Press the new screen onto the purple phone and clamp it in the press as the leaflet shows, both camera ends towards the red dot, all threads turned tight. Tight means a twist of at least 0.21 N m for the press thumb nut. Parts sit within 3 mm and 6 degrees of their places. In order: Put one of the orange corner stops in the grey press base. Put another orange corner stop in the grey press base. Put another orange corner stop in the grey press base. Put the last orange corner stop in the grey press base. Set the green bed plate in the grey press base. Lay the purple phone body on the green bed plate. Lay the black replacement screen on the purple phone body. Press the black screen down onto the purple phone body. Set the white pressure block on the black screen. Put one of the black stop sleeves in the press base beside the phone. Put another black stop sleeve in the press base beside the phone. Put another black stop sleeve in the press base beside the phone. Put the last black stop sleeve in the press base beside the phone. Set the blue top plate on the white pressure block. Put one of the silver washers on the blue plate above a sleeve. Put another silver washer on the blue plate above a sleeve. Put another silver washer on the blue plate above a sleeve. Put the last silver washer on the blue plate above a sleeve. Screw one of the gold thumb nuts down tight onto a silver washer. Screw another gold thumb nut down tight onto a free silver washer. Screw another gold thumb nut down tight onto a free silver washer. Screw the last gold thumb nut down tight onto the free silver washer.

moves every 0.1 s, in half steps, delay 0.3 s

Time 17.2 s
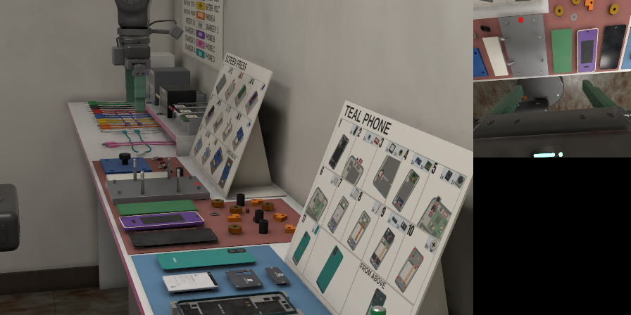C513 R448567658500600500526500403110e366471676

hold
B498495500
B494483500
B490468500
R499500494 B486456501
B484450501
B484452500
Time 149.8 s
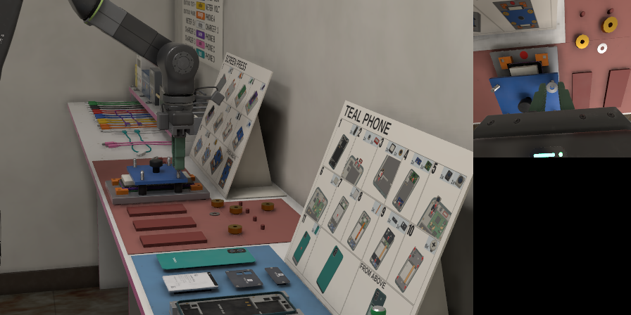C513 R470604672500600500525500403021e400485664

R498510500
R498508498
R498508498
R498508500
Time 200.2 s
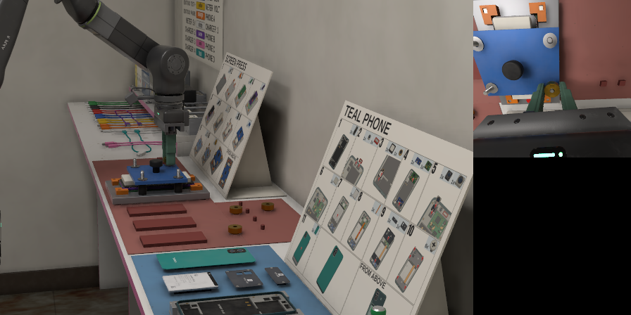C513 R462607700500600500491500600027e397487677

R500500498500620500500
R500500498500620500500
R498500498500620500500
R498500498500620500500
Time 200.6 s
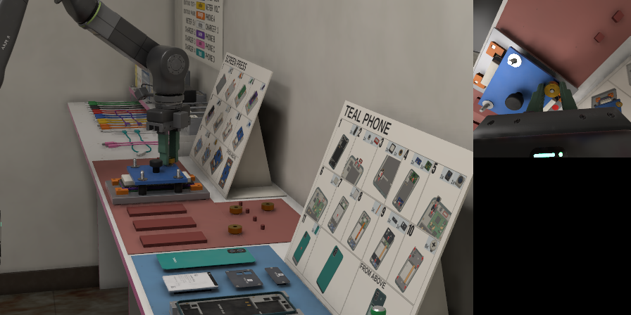C513 R462607700500600500572500570027e397487677

R498500498500618500500
R498500498500618500500
R498500498500620500500
R498500498500620500500
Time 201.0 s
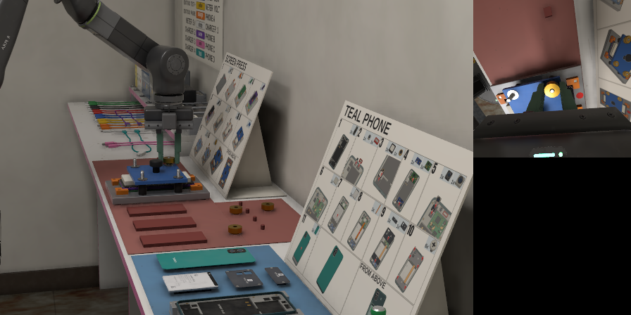C513 R462607700500600500599500488027e397487677

R498500498500620500500
R498500498500620500500
R498500498500620500500
R498500498500618500500
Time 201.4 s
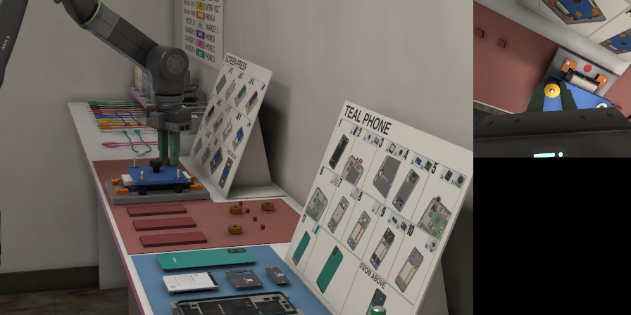C513 R463607700500600500553500415027e397487677

R498500498500618500500
R498500498500620500500
R498500498500620500500
R498500498500620500500
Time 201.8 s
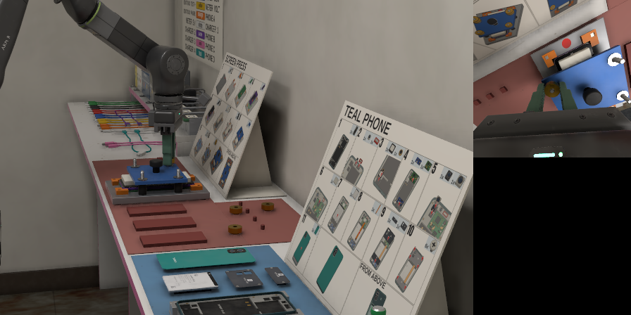C513 R463607700500600500467500406027e397487677

R498500498500620500500
R498500498500620500500
R498500498500620500500
R498500498500618500500
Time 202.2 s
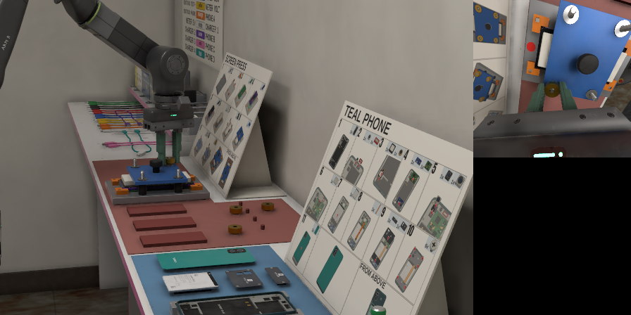C513 R462607700500600500406500467027e397487677

R498500498500610500510
R498500498500570500509
R498500498500526500500
R500498498
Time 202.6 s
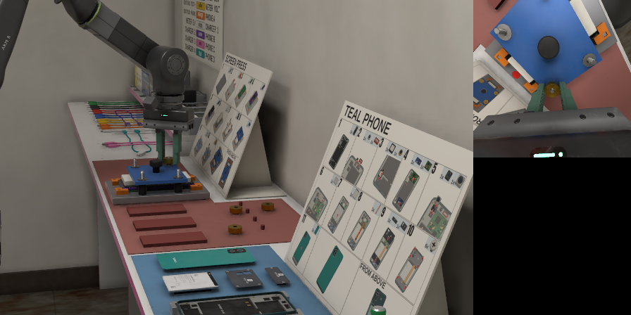C513 R462608700500600500414500552027e397487677

hold
hold
hold
hold
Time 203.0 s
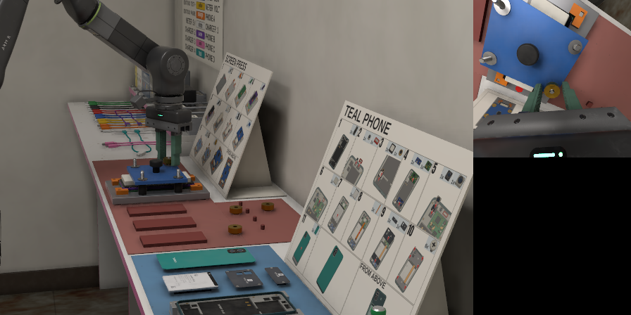C513 R462608700500600500427500569036e398487677

hold
R498498500500450500500
R498498500500400500500
R500500498502382500500
R500500498502382500500
R498498498500382500500
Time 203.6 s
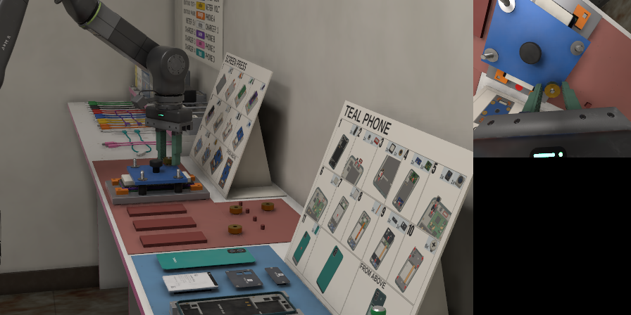C513 R462607700500600500412500548036e397487677

R498498500500380500500
R498498498500380500500
R500500498500380500500
R500498498500380500500
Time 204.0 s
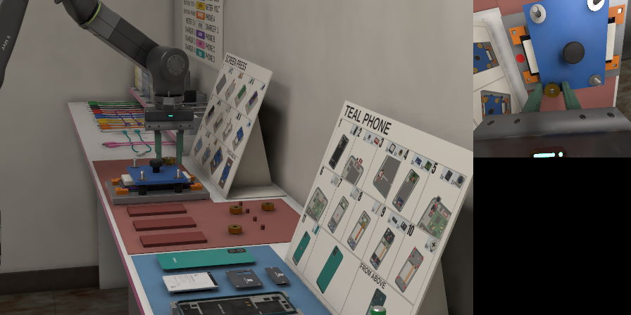C513 R462608700500600500407500463036e397487677

R500498498500382500500
R498498498500382500500
R498500500500380500500
R498500500500380500500
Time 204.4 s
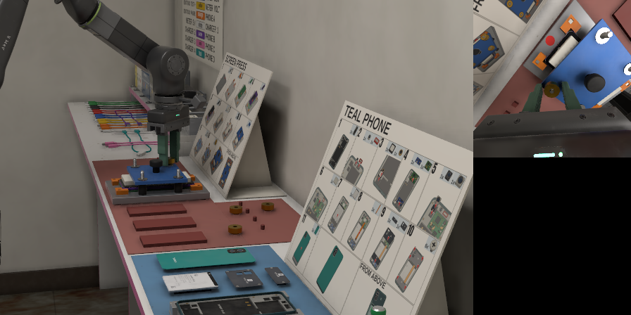C513 R463608700500600500472500404036e398487677

R498498498500380500500
R498498498500382500500
R500498498500382500500
R500498500500380500500
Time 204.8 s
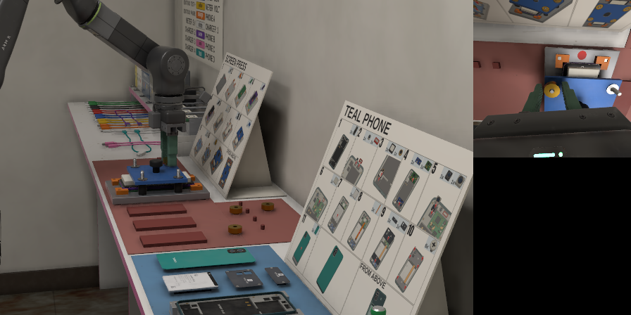C513 R463608700500600500557500418036e398487677

R498498498500380500500
R498498498500380500500
R498498498500380500500
R500500498500382500500
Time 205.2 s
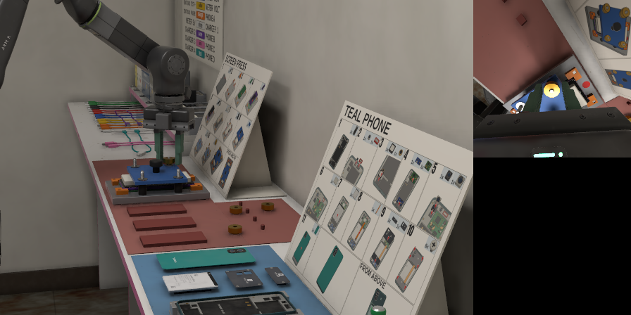C513 R463608700500600500600500493036e398487677

R500500498502382500500
R500498500502380500500
R498498500500380500500
R498498500500380498500
